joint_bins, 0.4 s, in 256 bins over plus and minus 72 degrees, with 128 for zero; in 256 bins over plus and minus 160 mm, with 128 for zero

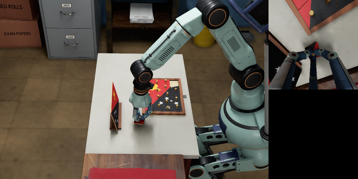R joints -17 14 107 -5 45 -99, 448 126 37, 0 0 -100, -49 87 0, 4, tips 0 -10 146, 9 5 146, -8 5 146. Torso joints 22. Base. Camera 486 1253 1178, -1 -75 -66, -100 0 1

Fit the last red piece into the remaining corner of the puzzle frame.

133 117 136 130 130 155 0 128 128 128 128 128 128 128 128 128 128 128 128 128
